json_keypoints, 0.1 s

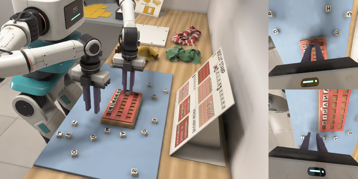R 333 -331 85, 0 0 -100, 98 -20 0, 27. L 430 -139 60, 0 0 -100, 100 -1 0, 17. Base. Camera 602 -1035 664, -13 83 -55, 98 19 5
{"right": {"points": [332.9, -331.0, 204.5, 310.2, -326.5, 84.5, 356.2, -335.9, 84.6]}, "left": {"points": [430.0, -139.2, 180.2, 448.7, -139.2, 60.2, 411.8, -138.8, 60.2]}, "base": [0.0, 0.0, 0.000]}

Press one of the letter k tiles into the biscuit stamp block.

{"right": {"points": [332.8, -331.0, 204.5, 310.1, -326.5, 84.5, 356.1, -335.8, 84.6]}, "left": {"points": [429.9, -139.1, 179.7, 440.2, -139.1, 59.7, 420.1, -138.8, 59.7]}, "base": [0.1, 0.1, 0.000]}
